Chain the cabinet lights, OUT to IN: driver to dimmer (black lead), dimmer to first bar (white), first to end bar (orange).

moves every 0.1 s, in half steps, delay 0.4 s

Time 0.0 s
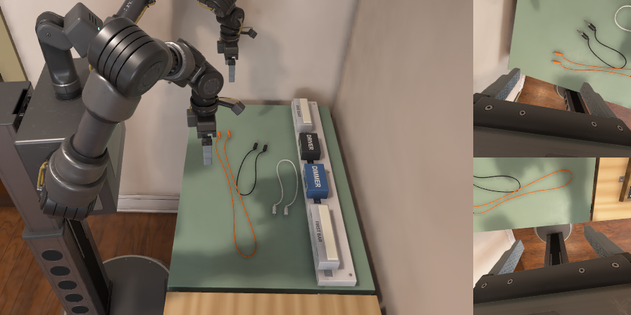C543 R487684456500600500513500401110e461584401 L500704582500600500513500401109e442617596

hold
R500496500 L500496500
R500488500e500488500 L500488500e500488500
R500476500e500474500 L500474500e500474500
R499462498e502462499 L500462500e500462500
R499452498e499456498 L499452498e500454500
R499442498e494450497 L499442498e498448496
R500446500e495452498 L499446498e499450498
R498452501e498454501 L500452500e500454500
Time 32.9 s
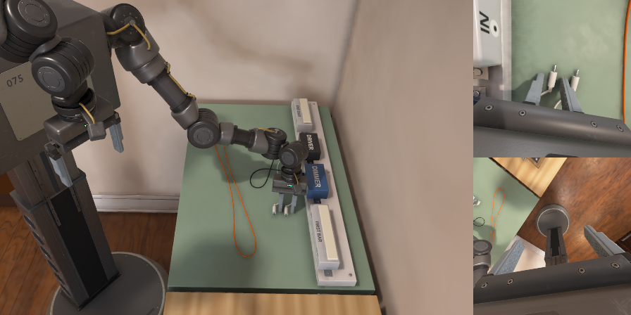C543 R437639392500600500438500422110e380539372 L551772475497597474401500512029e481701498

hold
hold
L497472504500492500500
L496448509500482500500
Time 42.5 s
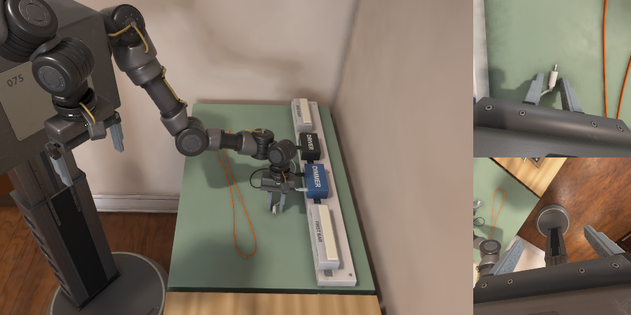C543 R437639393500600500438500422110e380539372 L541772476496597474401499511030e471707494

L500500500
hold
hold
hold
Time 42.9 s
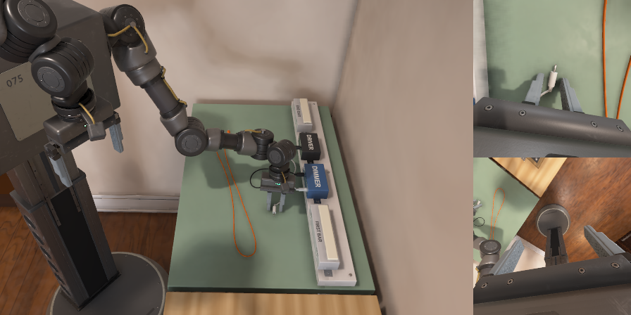C543 R437639392500600500438500422110e380539372 L541772476496597474401499511025e471707494

hold
L502470504500492500500
L504442507500482500500
L505434504500462500500
L505444497500446500500
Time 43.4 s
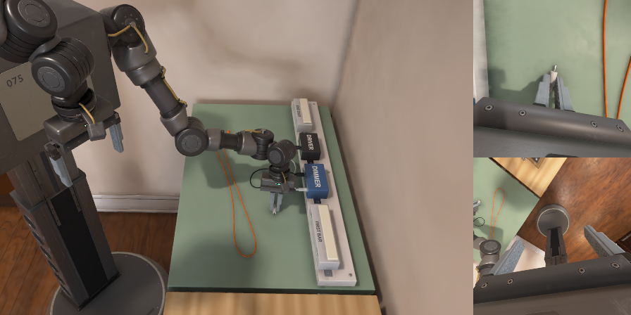C543 R437639392500600500438500422110e380539372 L541772476496597474401499511010e471707494

L510456485500434500500
L516466474500432500500
L518480466500432500500
L517488459500432500500
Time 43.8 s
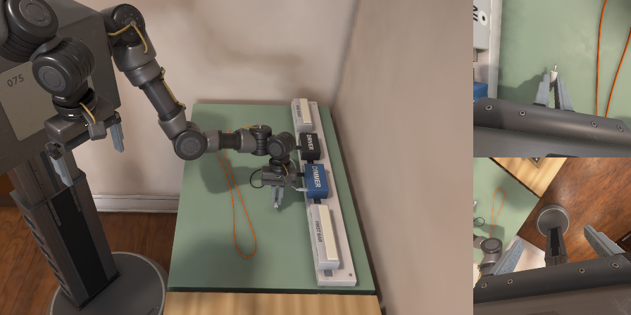C543 R437639392500600500438500422110e380539372 L542763477500597474400500499010e469707488

L518496457500432500500
L517500455500432500500
L516504458500432500500
L519506458500432500500
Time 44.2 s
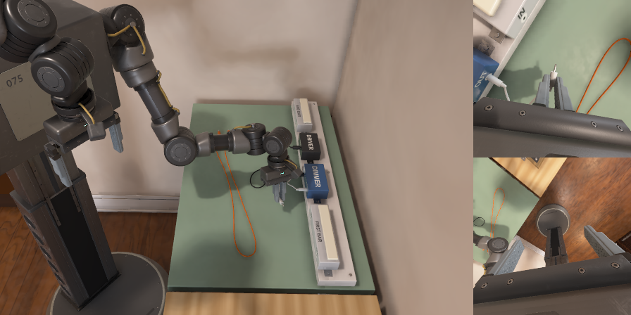C543 R437639392500600500438500422110e380539372 L544756472511597477411500455010e464708485

L520508460500432500500
L522512464500434500500
L523516474499440498500
L527518486499450498500
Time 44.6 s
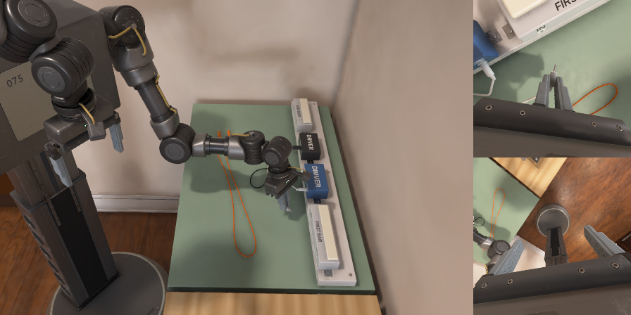C543 R437639392500600500438500422110e380539372 L548756464520597485440500420010e462710490

L531518495500464500500
L533514498500478500500
L522508499500490500500
L509502500
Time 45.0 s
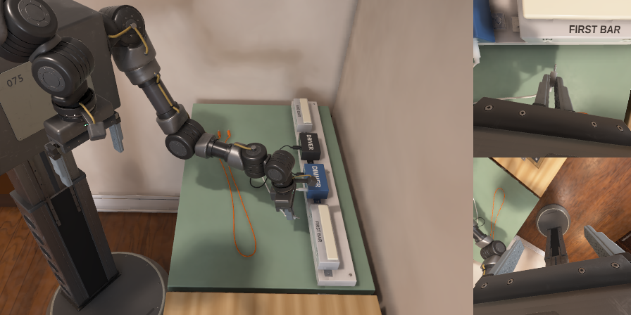C543 R437639392500600500438500422110e380539372 L552759457525597495481500402010e468708493

hold
L500498500
hold
hold
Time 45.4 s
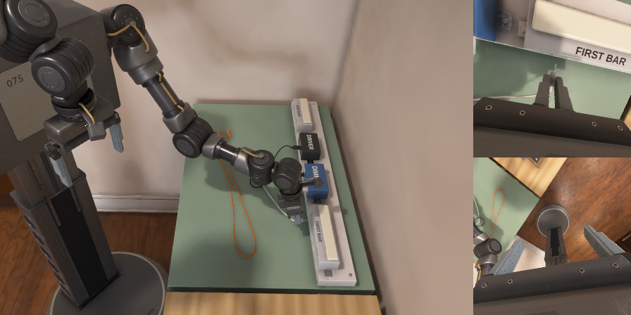C543 R437639392500600500438500422110e380539372 L558762456525597500500500400010e474705491

L501500506
L502500512
L506500515
L508500511
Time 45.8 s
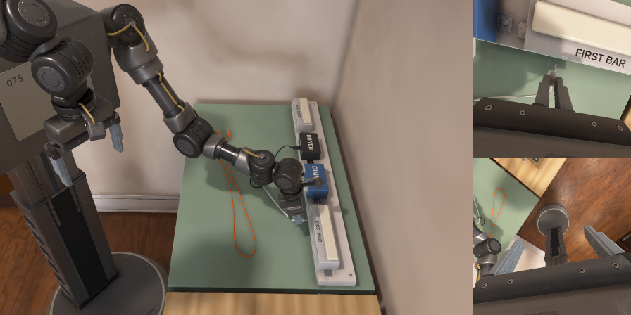C543 R437639392500600500438500422110e380539372 L558762457525597500500500400010e474704491

L513500507
L517500502
L522500499
L524498499
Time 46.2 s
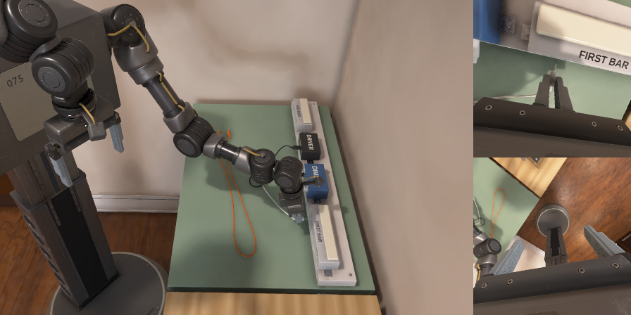C543 R437639392500600500438500422110e380539372 L559762458525597500499500400010e474705491

L527498499
L529498498
L531498499
L531500499
